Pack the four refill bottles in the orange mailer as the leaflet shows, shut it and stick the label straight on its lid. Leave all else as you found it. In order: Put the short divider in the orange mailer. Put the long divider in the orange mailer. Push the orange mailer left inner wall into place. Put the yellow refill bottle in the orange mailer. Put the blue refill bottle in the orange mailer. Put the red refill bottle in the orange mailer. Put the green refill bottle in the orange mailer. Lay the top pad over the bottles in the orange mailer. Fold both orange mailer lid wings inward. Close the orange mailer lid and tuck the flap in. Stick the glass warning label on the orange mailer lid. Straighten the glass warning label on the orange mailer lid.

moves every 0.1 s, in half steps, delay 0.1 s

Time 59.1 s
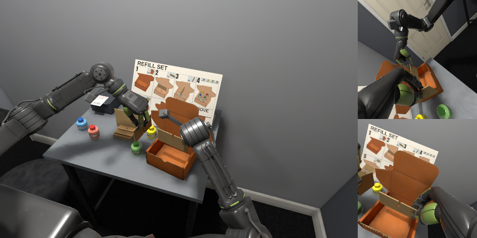C541 R512637381477595519549495587000t515541625i524554625m506553625r490543556l478541551e544632294 L469629394511599503409509540000t515460624i525448625m506446625r490457556l478459551e379615384

hold
R496520499500498498500 L517500492
R496544501500496498500 L538504487
R498558502 L557508477
R500562500500500498500 L570510473
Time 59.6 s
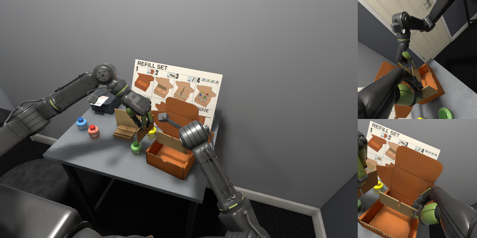C541 R511641381477596519548494588000t515541625i524554625m506553625r490543556l478541551e544634293 L473630393511599503409509540000t515460624i525448625m506446625r490457556l478459551e383615383

R500558498 L579510470e563488484
R498550498 L579512470500498498500
R498540500500500500500 L568520475
R498530500 L555528479e536492485
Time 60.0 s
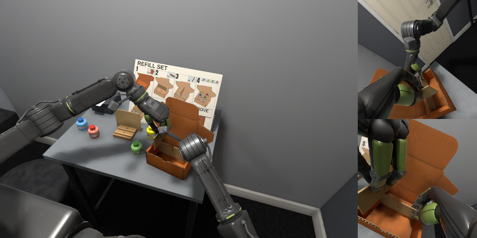C541 R512654381478596519548494588000t515541625i524554625m506553625r490543556l478541551e543639288 L489633387511599503408509539000t515460624i525448625m506446625r490457556l478459551e396613380

R498516500 L532532488e515490494
L511528495e498494500
L498518498e494500501
L496504499500500498500e496498501
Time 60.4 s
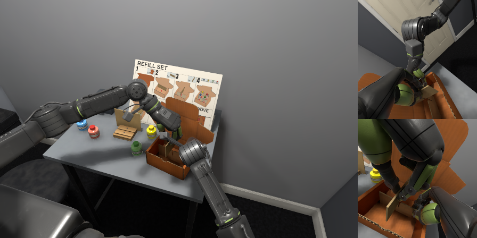C541 R512659381478596518547494588000t515541625i524554625m506553625r490543556l478541551e543640286 L498639385511599503408509539000t515460624i525448625m506446625r490457556l478459551e401612378

hold
hold
L496502497
L496508497e496498501
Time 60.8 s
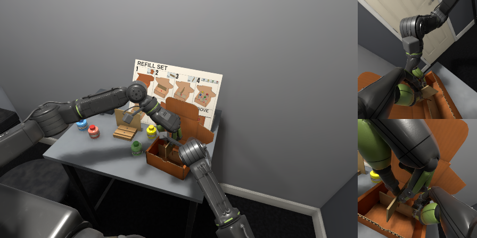C541 R512658381478596518547494588000t515541625i524554625m506553625r490543556l478541551e543640286 L498640385512599503408510539000t515460624i525448625m506446625r490457556l478459551e400611378

L496516499e496498501
L498518500e496502499
L498520498e498504500
Rt501513495i499494498m500492496 L498520498e496506499
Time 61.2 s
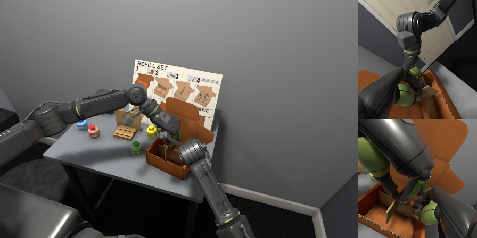C541 R512658381478596518548494588000t515541625i524554625m506553625r490543556l478541551e543640286 L498644385512599503408510539000t515460624i525448625m506446625r490457556l478459551e399611379

Rt500505499i500498500m500497499 L498510500e498508498
Rt500499500i500501500m500501500
Rt500497500i500503500m500503500
Rt500495500i500506500m500505500
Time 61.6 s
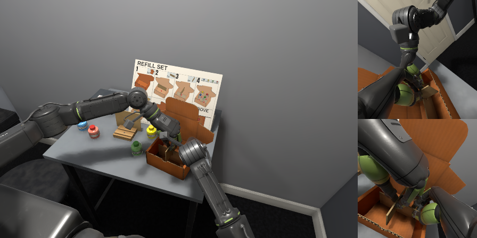C541 R512658381478596518548494588000t515539625i524554626m506554626r490543556l478541551e543640286 L498647385512599503408510539000t515460624i525448625m506446625r490457556l478459551e399613379

Rt500493499i500508499m500507499r500498504l500500503
Ri500504500m500505500l500499503 Lt505481493
Rt500497500r500498507l501498506
Rl500499504
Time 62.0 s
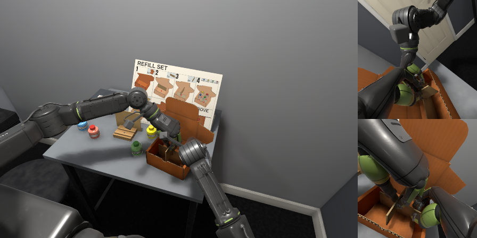C541 R512658381478596518548494588013t515533624i524561625m506561625r490542558l478541553e543640286 L498647385512599503408510539000t515460624i525448625m506446625r490457556l478459551e399613379

Rr500500502l500500503 L498500498
Rt500501500r500500502l500500502 L498504498
Rr500500502 L496506497
R498494498 L496506499
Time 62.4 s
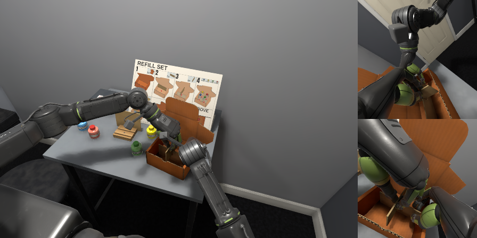C541 R512658381478596518548494588014t515532625i524561625m506561626r490541563l478540557e543640286 L498647385512599503408510539000t516460625i525448625m506446625r490457556l478459551e399613379

R498478498r500500502l500500501 L498514500
R499458496 L498524500
R501442496r500499501 L498530498
R503432492l501499501 L498530500
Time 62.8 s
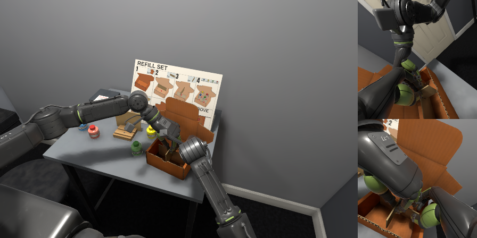C541 R512654381478596518548494588014t515533625i524561625m506561626r490541565l478540559e543639287 L498651385512599503408510539000t516460625i525448625m506446625r490457556l478459551e399615379

R510422483502498498500 L498528500
R520418470505496495500 L498524498
R535436448512494489500 L499514496
R543458433516494486500e533442387 Lt503486495i497508497m500506497
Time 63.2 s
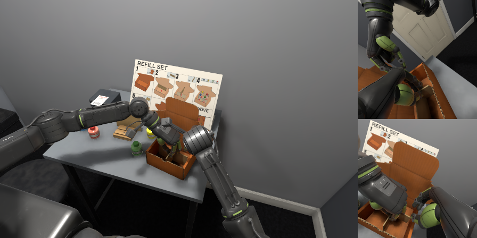C541 R515639378479596520547492588013t515533625i524561625m506561626r490540566l479539560e546632288 L498658385512599503408510539000t516460625i525448625m506446625r490457556l478459551e399619378

R534478442514494488500e525440390 L498498498502500498500t501495499i499503499m500502499
R519488462509496491500e512452423 Lt500501500i500499500m500499500
R513492476507496495500e506456438 Lt500503500i500497500m500497500
R515492476507496495500e503438434 L496498501t500505500i500495500m500495500
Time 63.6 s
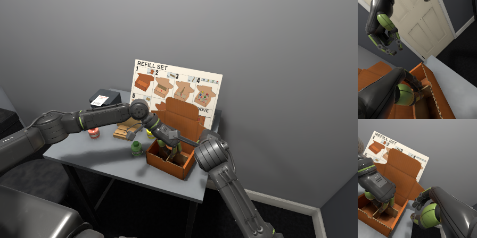C541 R523633366487595528542479588013t515533625i524561625m506561626r490540566l479539560e551621268 L498658384512599504408510539000t515461625i525447626m507445625r490457556l478459551e398620378

R518490474507498493500e500392427 Lt500508499i501492499m500492500r500502504l500500503
R514490474507498493500e489340430 Lt500506499i499494499m500495500l500501503
R514488472507496493500e472326438 Lt500503500i499497500m500499500r500502507l501502506
R516488470507496493500 Lr500500504l500501504
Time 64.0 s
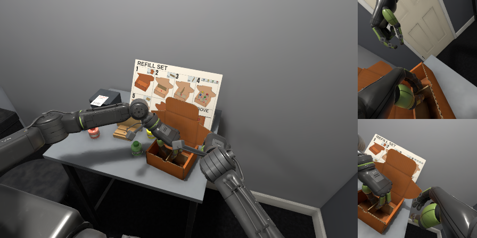C541 R526632362490594532539474588013t515533625i524561625m506561626r490540566l479539560e551599253 L498658385512599504408510539011t515466625i525441625m507439625r490458557l478459552e398620378

R511492479 Lt500499500r500500503l500500503
Lr500500502l500500502
R500500498 Lr500500502
Lr500500502
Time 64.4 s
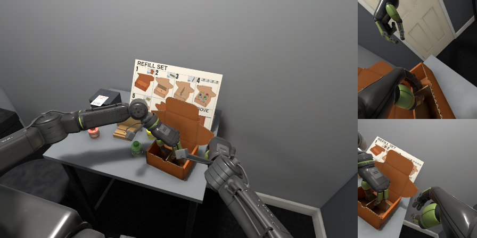C541 R529631357493593535536469588013t515533625i524561625m506561626r490540566l479539560e546582246 L498658385512599504408510539013t515467624i524439626m507439625r490459563l478460557e398619378

Lr500500502l500500501
hold
Lr500501501
Ll501500501
L498484500
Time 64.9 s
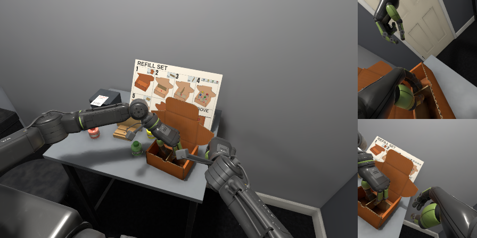C541 R529631357493593535536470588013t515533625i524561625m506561626r490540566l479539560e546582246 L498658385512599504408510539013t515467624i524439626m507439625r490459566l478460559e398619378

L496460499t500502500i500498500m500498500l501501501
L481450504498502502500
L458460513496506503500
L439476522494508503500t500503500i500497500m500497500
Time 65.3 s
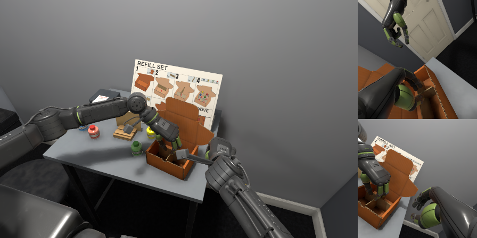C541 R529631357493593535536470588013t515533625i524561625m506561626r490540566l479539560e546582246 L495651385511599503409509540016t515469624i524438625m507438625r490460566l479461560e397616379

L428488527492510503500t500501500i500499500m500499500e454500514
L432502523494510503500t500504500i500496500m500496500e458506511
L443514519494510503500e465510505
L464526511
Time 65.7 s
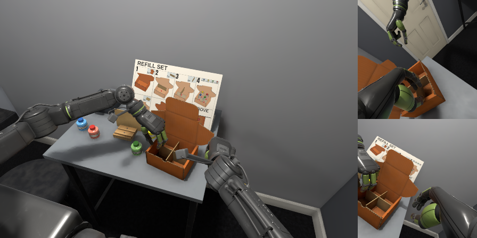C541 R529631357493593535536470588013t515533625i524561625m506561626r490540566l479539560e546582246 L481650390510599497412510546021t515471624i524435625m507435625r490460566l479461560e388616382

L485532504
L496526499
hold
hold
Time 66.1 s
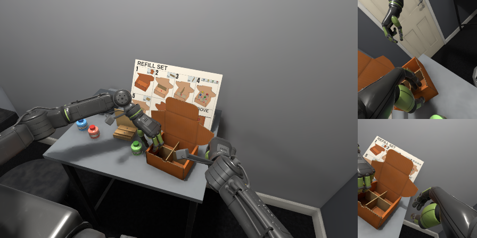C541 R529631357493593535536470588013t515533625i524561625m506561626r490540566l479539560e546582246 L478656392509600495412510547025t515473624i524433626m507433625r490460566l479461560e385620382

Lt500499500i500502500m500501500
Lt500495500i500506500m500505500
L498498498
Li500506500m500505500
Lt500497500i500506500m500505500
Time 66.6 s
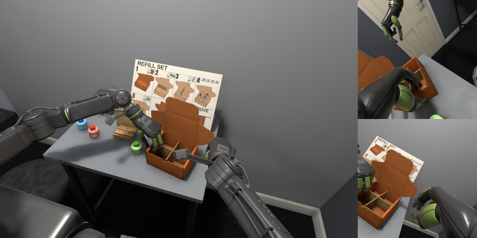C541 R529631357493593535536470588013t515533625i524561625m506561626r490540566l479539560e546582246 L478656392509600496412510547017t515470624i524438626m507437625r490460566l479461560e385620382

Lt500497500i500506500m500505500
Lt500496500i500506500m500505500
Lt500496500i500507499m500505500
Lt500501500i499501499m500505500
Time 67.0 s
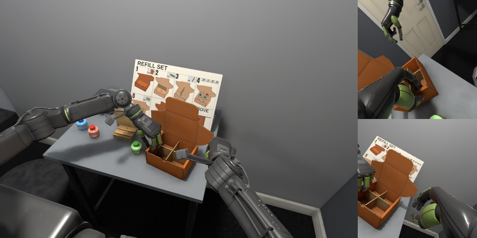C541 R529631357493593535536470588013t515533625i524561625m506561626r490540566l479539560e546582246 L478656392509600496412510547008t515466624i524444626m507442625r490460566l479461560e385620382

Lt500498500i499503499m500501500
Lt501491497i498505498m499502498r500500499l500499499
Lt502484495i498508498m499505497r500500497l500500497
Lt502481493i498509497m499507496l501500497
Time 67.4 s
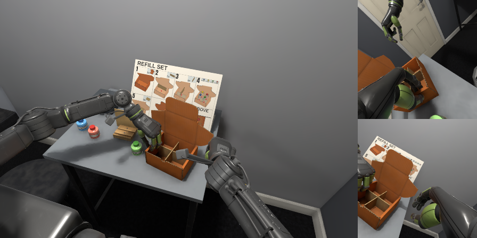C541 R529631357493593535536470588013t515533625i524561625m506561626r490540566l479539560e546582246 L478656392509600496412510547006t515466624i524446626m506444625r490460566l479461559e385620382

Lr500500497l501500497
Li498510496m499507496r500500497l501499497
Lr500500497
Lr500500497l500500498
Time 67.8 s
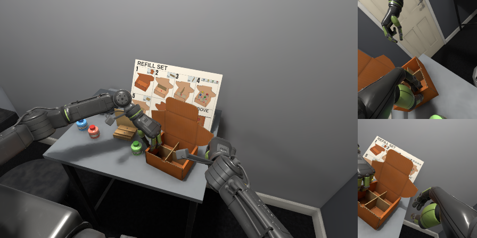C541 R529631357493593535536470588013t515533625i524561625m506561626r490540566l479539560e546582246 L478656392509600496412510547005t515465624i524446626m506445625r490460562l479460555e385620382

Lm500507497r500500497l500500498
L497498496500498500500
L497498490500494500500r500499498l500499498
L498498486500490500500
L499498480500486500500
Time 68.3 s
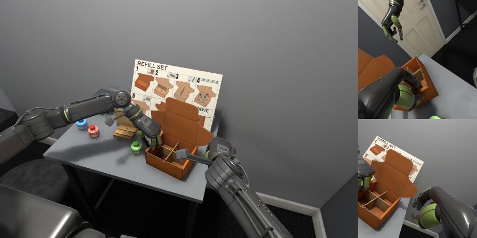C541 R529631357493593535536470588013t515533625i524561625m506561626r490540566l479539560e546582246 L478656391509600496411510545005t515465624i524446626m506445625r491460558l479460553e384620382

L497498477500482500500r499499499l500499499
L497498475500482500500
L497498477500482500500
L499498480500484500500t502483494r500499499
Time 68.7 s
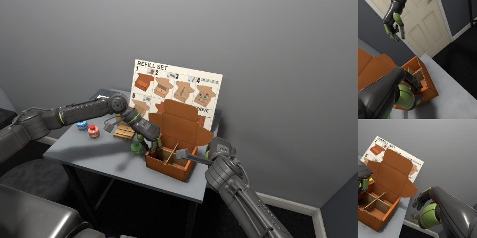C541 R529631357493593535536470588013t515533625i524561625m506561626r490540566l479539560e546582246 L478656386509600497406509534005t515465624i524446626m506445625r490459557l479459552e380621382

L498498484500488498500
L498498488500492498500t502484495i498508497
Lt501492498i499504499m500504499
Lt500501500i500499500m500499500r500501500
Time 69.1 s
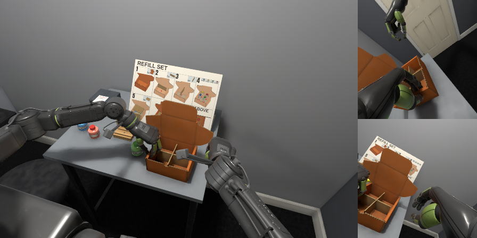C541 R529631357493593535536470588013t515533625i524561625m506561626r490540566l479539560e546582246 L478656383510599498404510525005t514465624i524446626m506445625r490458556l478459551e378621383

L498498498t500502500i500498500m500498500
Lt500504500i500495500m500496500
Lt501508500i501490499m500491500r500501502l500501501
Li500490500r500501505l500501503
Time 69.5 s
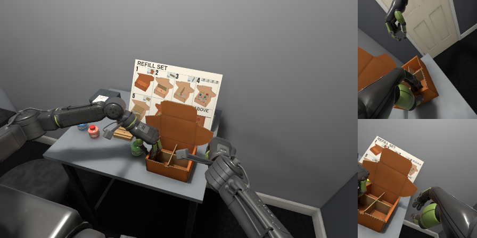C541 R529631357493593535536470588013t515533625i524561625m506561626r490540566l479539560e546582246 L478656383510599497404510525010t514468624i524444626m506442625r490459556l478459551e378621383

Lt501502500r500500505l501503504
Li499497500r500500504l501501505
Ll500500503
Lr500500502l500500503
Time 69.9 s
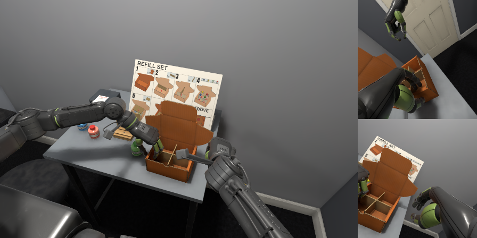C541 R529631357493593535536470588013t515533625i524561625m506561626r490540566l479539560e546582246 L478656383510599497404510525023t515473624i524434626m506434625r490460562l479461555e378621383

Lr500500502
Lr500500502l500500502
Lr500500502l500500502
Lt500501501i500498501m500501499
Lt499511502i499487503m499510492
Lt499525502i497473502m499519476
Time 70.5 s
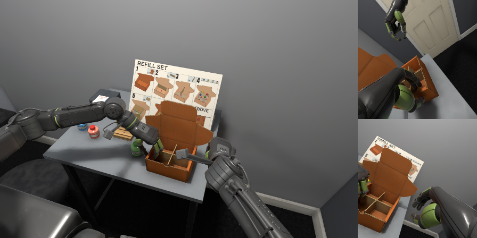C541 R529631357493593535536470588013t515533625i524561625m506561626r490540566l479539560e546582246 L479656383510599497404510525023t515472624i524434625m506435625r490460565l478461560e378621383

Lt500534499i494469499m500522462
Lt501530497i495473496m501512460r500500501
Li495485496m501501475
Lm500499487
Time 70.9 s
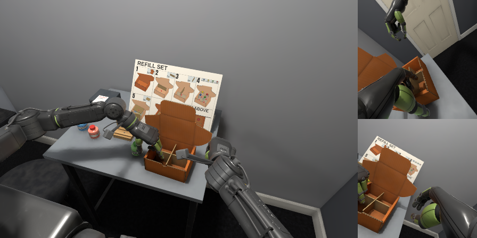C541 R529631357493593535536470588013t515533625i524561625m506561626r490540566l479539560e546582246 L479656383510599497404510525059t515504625i519401626m506458587r490460565l478461560e378621383

Lt500503499i498498499
Lt500499500i499501500
R504496499503492496500 L490492503502498500500t500484501i499511501
R517494496503478490500 L474482511504498501500i500517501e481484506
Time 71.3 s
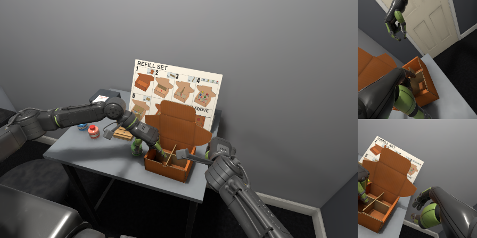C541 R529631357493593535536470588013t515533625i524561625m506561626r490540566l479539560e546582246 L479656383510599497404510525071t515511623i516395624m506457575r490460566l478461560e378621383

R527492492502472486500 L466478516506498499500t500486501i500515501e473482506
R532492490502476486500 L465478518506500499500t500488500i500513500e473486504
R538492491504478488500e445378533 L467480518504500501500t500487500i500513500e475488503
R545488492506478487500e423344578 L465478522504500501500t500487500i500512500
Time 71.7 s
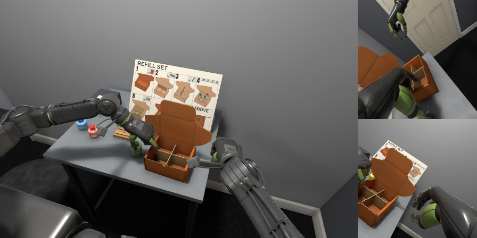C541 R534630356494593535518466592013t515533625i524561625m506561626r490540566l479539560e540570245 L473652386510599501403509524044t515494625i515413625m506457575r490460566l478461560e372618384

R549484494506474485500e431378592 L458476529t500497500i500503500m500500499
R543486492504468486500e467446564 L455474536502498498500i500502500
R548488488504468486500e498492530 L452474540t500498500i500502500
R550488489504468484500e515512510 L454474544
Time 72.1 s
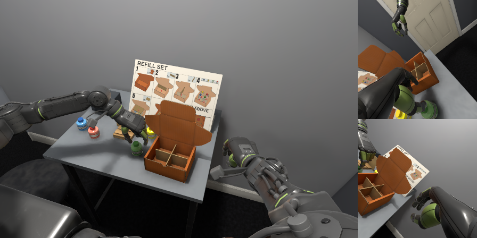C541 R545628355497593537496463593013t515533625i524561625m506561626r490540566l479539560e528546260 L464648393510599504403509524030t515485625i515422625m506457574r490460566l478461560e365616384

R544490490504470484500e519518507 L457478549500502502500t500499500i500501500m500500501
R531492492502476488500e515514508 L460482555498502502500t500493499i500508499m500500499r500500499l500500499
R512494498501488492500e507506507 L467486562t500497500i500502500m500500501r499500500
Re502502502 L477492564t500491499i500507499m500500499r500500498
